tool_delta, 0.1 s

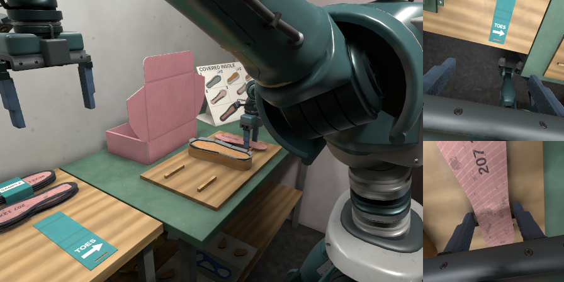R 159 447 1006, 0 100 0, 58 0 81, 59. L -258 144 450, 0 100 0, 56 0 83, 110. Base. Camera 483, 0 40 91, 100 -1 0

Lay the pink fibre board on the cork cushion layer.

R500500500500500500487 L500500500 B500500500
